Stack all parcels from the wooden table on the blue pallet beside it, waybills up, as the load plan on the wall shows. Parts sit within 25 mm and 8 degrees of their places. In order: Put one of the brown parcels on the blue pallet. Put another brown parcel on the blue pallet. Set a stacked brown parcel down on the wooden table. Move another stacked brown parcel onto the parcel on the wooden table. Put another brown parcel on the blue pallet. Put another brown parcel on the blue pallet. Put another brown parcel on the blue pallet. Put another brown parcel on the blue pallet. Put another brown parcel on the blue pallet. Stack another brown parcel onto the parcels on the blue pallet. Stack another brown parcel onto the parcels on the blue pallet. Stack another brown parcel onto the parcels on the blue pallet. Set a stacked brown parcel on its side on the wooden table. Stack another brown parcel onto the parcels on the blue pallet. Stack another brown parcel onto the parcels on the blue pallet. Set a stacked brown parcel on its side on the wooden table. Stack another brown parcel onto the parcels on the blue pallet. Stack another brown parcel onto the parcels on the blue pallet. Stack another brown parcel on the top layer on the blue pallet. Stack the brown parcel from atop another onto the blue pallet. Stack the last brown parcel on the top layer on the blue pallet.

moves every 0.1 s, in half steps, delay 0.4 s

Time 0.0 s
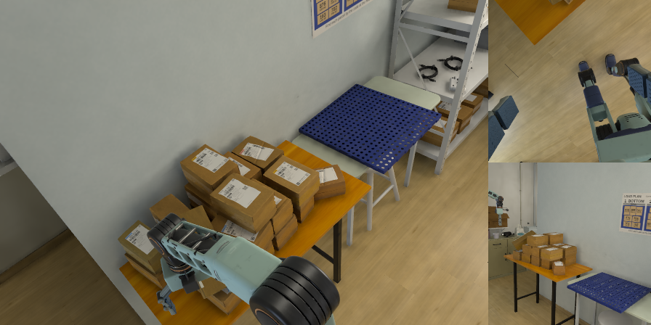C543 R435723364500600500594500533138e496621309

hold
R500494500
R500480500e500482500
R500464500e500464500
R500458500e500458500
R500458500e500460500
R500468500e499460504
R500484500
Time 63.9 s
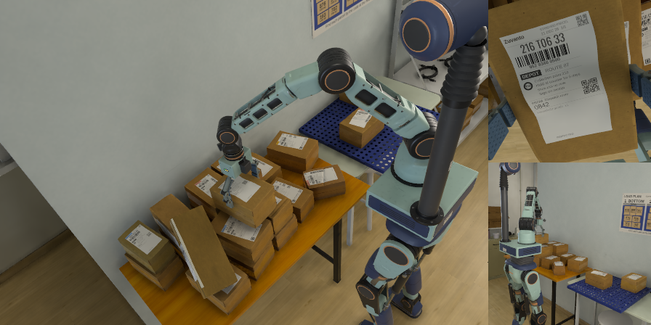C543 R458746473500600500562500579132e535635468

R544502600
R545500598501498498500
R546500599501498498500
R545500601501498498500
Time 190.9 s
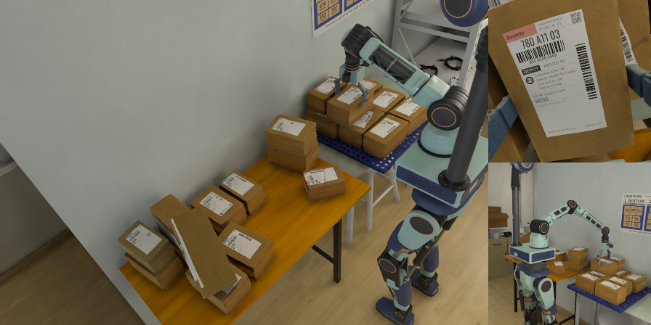C543 R579778629497600504568505427133e569662553

R493490508504500505500
R489496512
R484498516
R489500512
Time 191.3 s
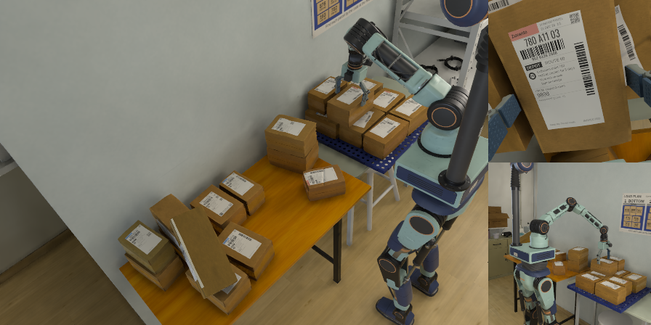C543 R578776630492599509568512428133e571657551

hold
hold
R501484498
R501468494502498501500
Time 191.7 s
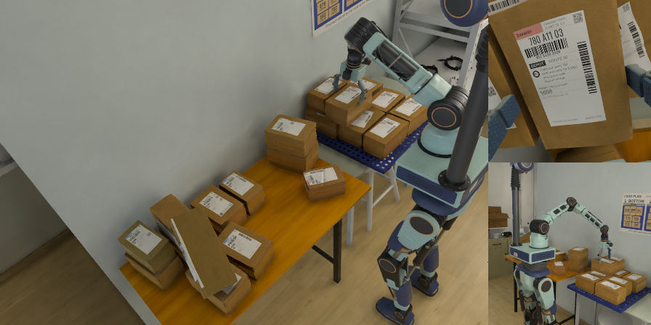C543 R576775632491599510568513428134e571658552

R489458480502494501500
R470458464503488499504
R447472444504480498500e478468441
R432488429504476498500
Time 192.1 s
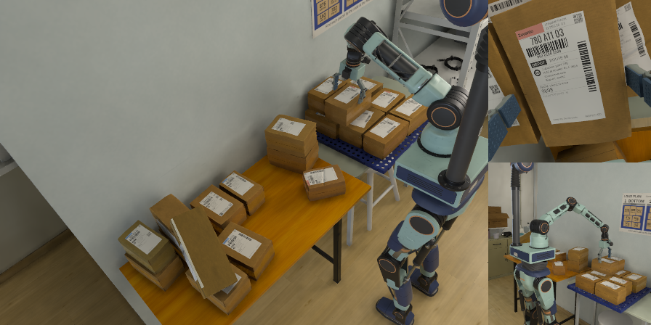C543 R576773632491599510568514428133e571658551

R426496423505474496500
R425494422505470496500
R426494423506470497500
R426496423506472497500
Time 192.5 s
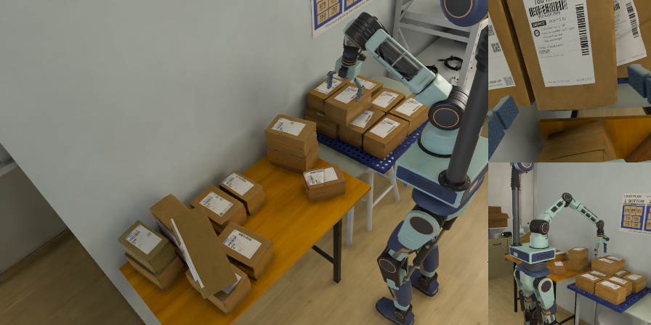C543 R567766622490599512576515437137e569650542

R426494423506472497500e485484434
R426494423505470496500e487488435
R426496421505468496500e492490438
R426494423505470499500e494490441
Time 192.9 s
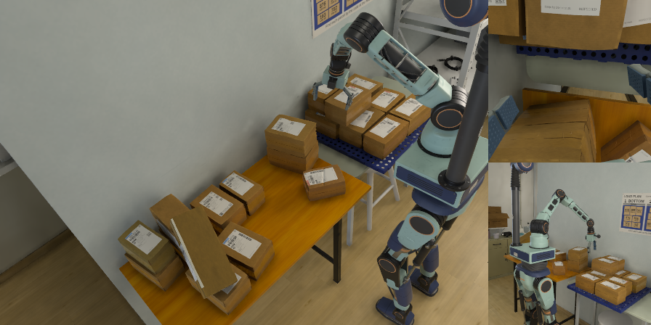C543 R551764605490598515588516456137e566643527

R426494423505470499500
R426496423506470497500
R425496425506468497500
R425494425506468497500
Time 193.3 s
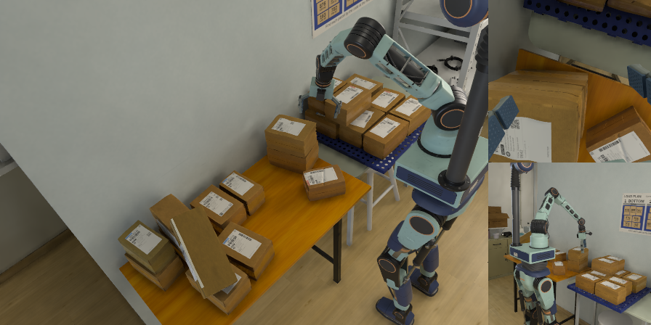C543 R534763588489598517596515478137e563640513

R426494421505468499500
R427494422505470499500e494510446
R426494423506470497500
R423494421506468497500
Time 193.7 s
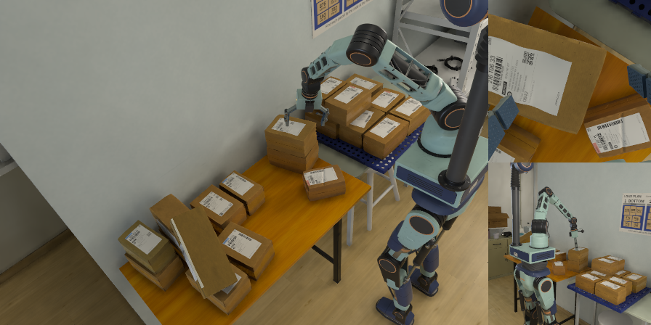C543 R518762571487597519599513503137e562639500

R425494422505470499500
R428494424505470499500
R428496424506470497500
R425496422508470498500
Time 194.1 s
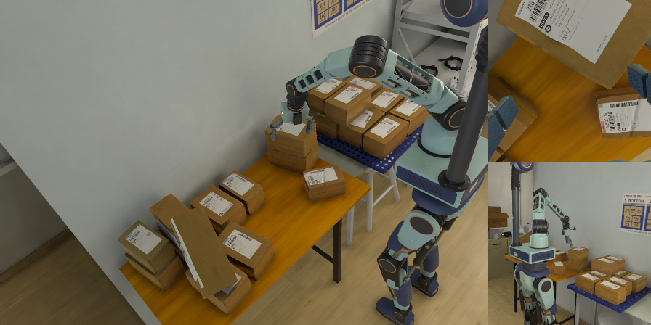C543 R502761554484597520596510527137e561641488

R426500423507472500500e487530463
R426502421505472499500e485534466
R428514424505472499500e480540475
R431530428505474499500e475548479
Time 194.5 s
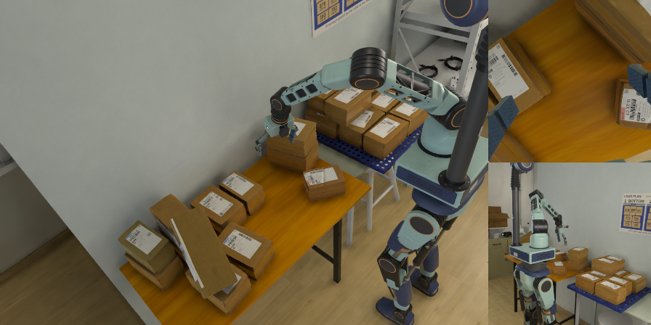C543 R485759537482596521587506548137e559645479

R443554442503480499500e472556484
R458568457502484501500
R478562478
R492544493
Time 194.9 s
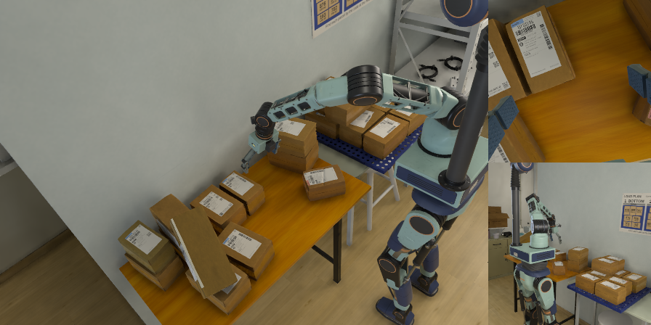C543 R469761520479595522575501566137e555653472

R500524500
hold
R500500500500498500500
R500498500
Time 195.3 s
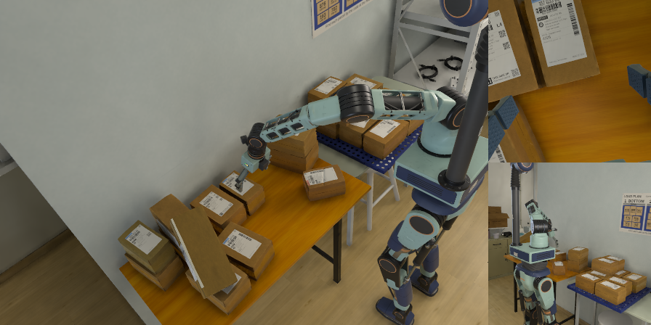C543 R461775512478595521569500573137e549666469

R500500500500500500500
R502502501
R507514500503500495500
R513530498507500488500
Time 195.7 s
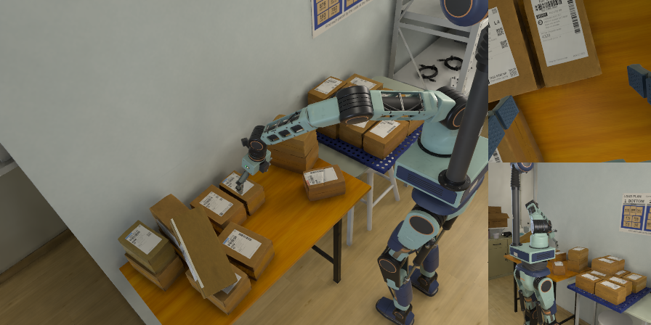C543 R461776512477595521568500573137e548666470

R516546496510500483500
R519556495511500481500
R516554496510500487500
R510548499507500492500
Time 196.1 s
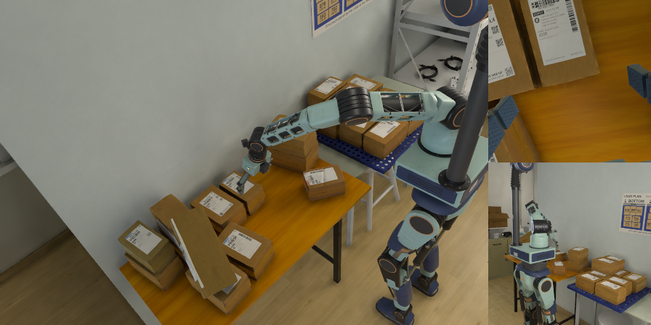C543 R463778512480595522568497573137e548667469

R504546498
R500544500
R494530506
R487516511
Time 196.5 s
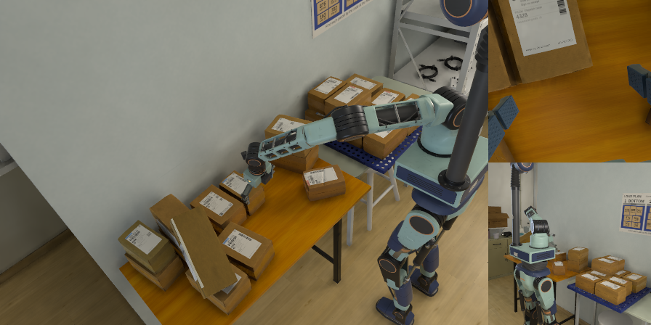C543 R466790511491595530567483573137e545679466

R484506516
R485502519
R495500520
R509500521
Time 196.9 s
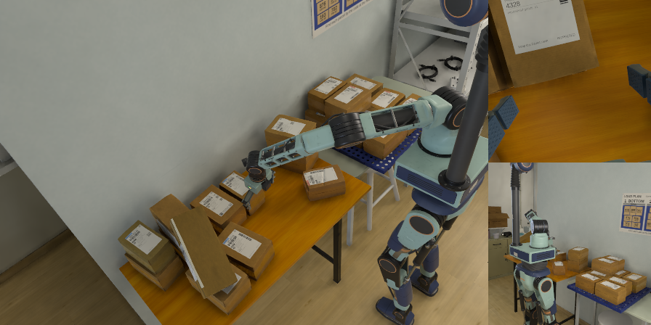C543 R465798512492595530567482572137e543686467

R515500518
R516500516
R510500510
hold
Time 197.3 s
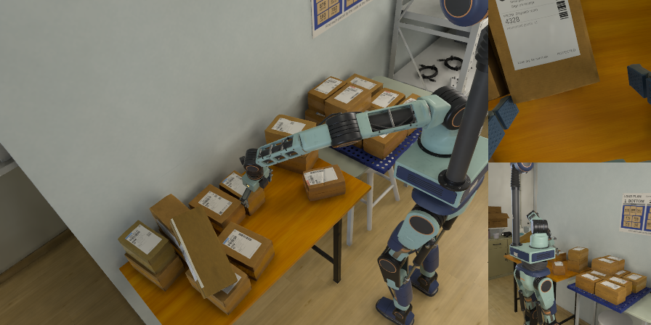C543 R464798516492595530566482573138e542689471

hold
R498486499
R497468498
R496442495499500502500e508464493
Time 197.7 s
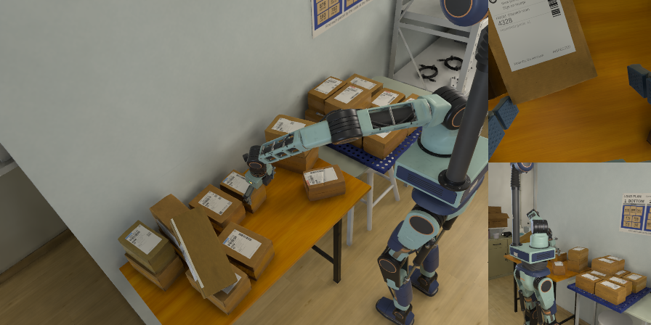C543 R466798518492595530567483573138e542686471

R496430495495498504500e517448491
R495430493491492511500e521426500
R493442492487488518500e524416514
R493458489487488518500
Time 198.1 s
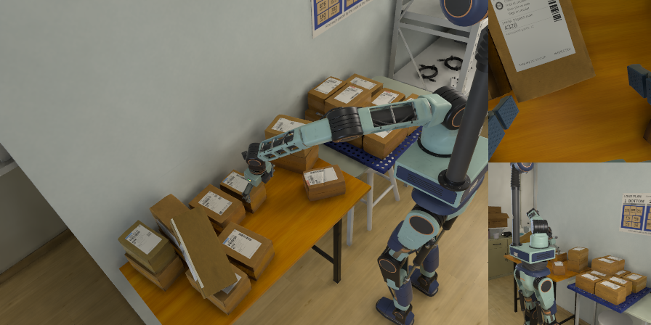C543 R466794518492595530567483572137e543684471

R495474493492492514500
R496488495496496507500
hold
hold
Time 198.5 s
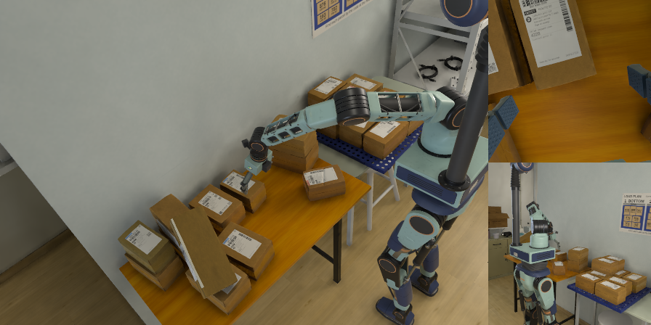C543 R464779516480595522563495578137e547669471

R502500501
hold
R499500502500500500479
R488506509
R475514520
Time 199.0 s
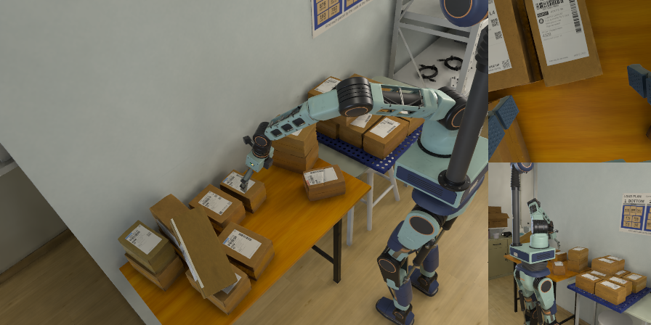C543 R464777515475595519561500579137e549662474

R460524534
R448532542500502500500
R443534548
R444538546
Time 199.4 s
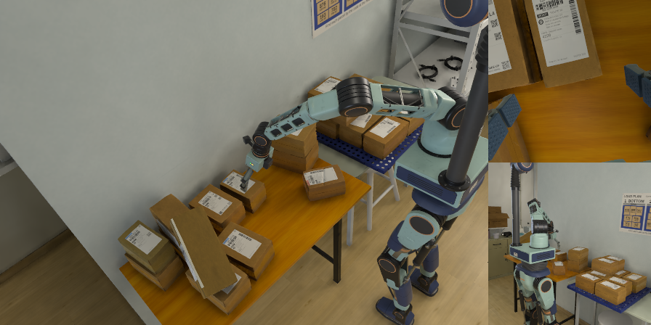C543 R463777516475595519561500579127e549663474

R461540533
R477544519
R489544507
R495542501
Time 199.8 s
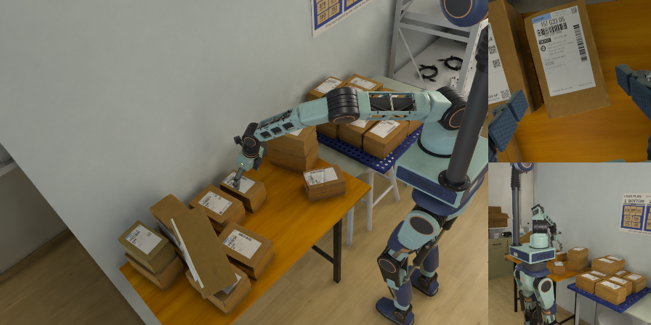C543 R452784525476595519562499579116e542677483

R497536498
R498530499500502500500
R500516500
R500504500
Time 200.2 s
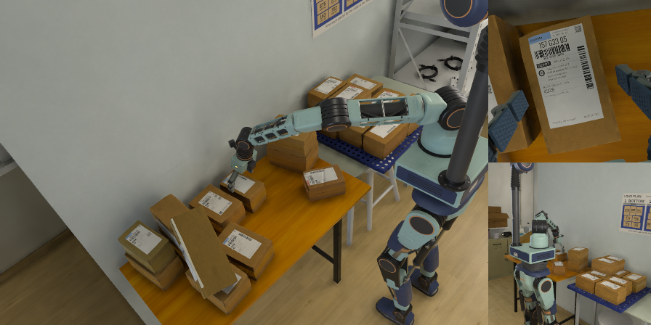C543 R447793530476595519562500579116e539689490

hold
R500500500500500500482
hold
hold
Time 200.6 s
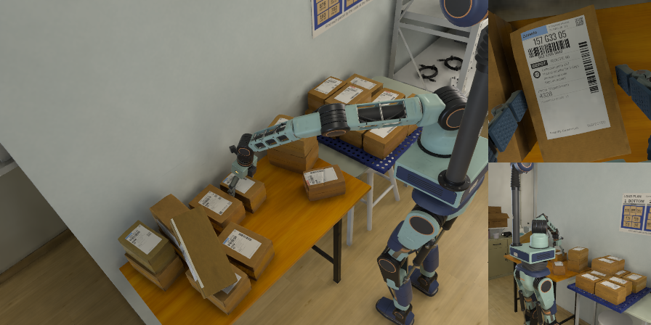C543 R446799530476595519562500578116e538695491

hold
hold
hold
R500502500500500500494
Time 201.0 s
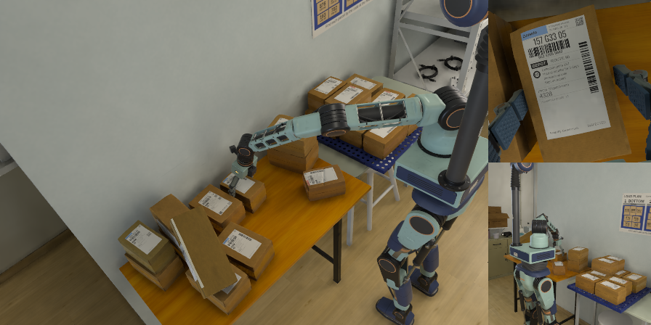C543 R446799530476595519562500578107e538695491

hold
hold
hold
hold
